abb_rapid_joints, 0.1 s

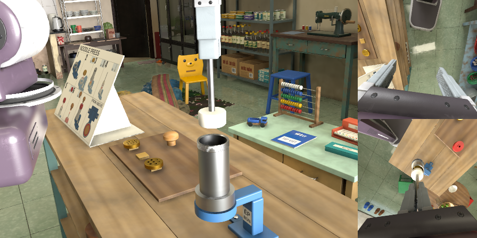R joints 106 -2 16 113 0 54 11, -25 -482 1199, 0 0 -100, 89 -46 0, 9. L joints -38 22 -11 114 0 55 38, 347 -39 1193, 0 0 -100, 0 100 0, 94. Torso joints 826. Base. Camera -552 -321 1287, 92 -19 -33, -22 -97 -6
T_ROB_R: MoveAbsJ [106.3,-2.2,15.6,112.6,0.0,54.0,11.4], vmax, fine, tool0;
T_ROB_R: g_MoveTo 9.4;
T_ROB_L: MoveAbsJ [-38.3,22.4,-11.3,114.2,0.0,54.7,38.3], vmax, fine, tool0;
T_ROB_L: g_MoveTo 94.0;
Set_torso [825.9];
Set_base [0.0,0.0,0.0];

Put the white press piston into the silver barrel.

T_ROB_R: MoveAbsJ [106.3,-2.1,16.0,112.8,0.0,53.3,11.4], vmax, fine, tool0;
T_ROB_R: g_MoveTo 0.0;
